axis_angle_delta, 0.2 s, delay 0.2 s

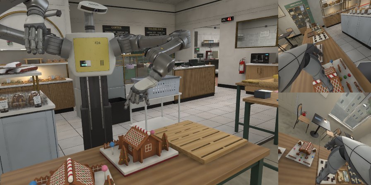R 603 -200 1323, 0 0 -100, 100 0 0, 104, tips 9 -10 133, 25 112 135, 7 113 135, -11 113 131. L 573 185 1060, -30 -11 -95, -36 93 0, 73, tips 9 10 133, 16 -112 134, 7 -47 80, -11 -44 71. Base. Camera 1492 -14 1298, -96 22 -19, 23 97 -4

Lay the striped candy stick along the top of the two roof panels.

done
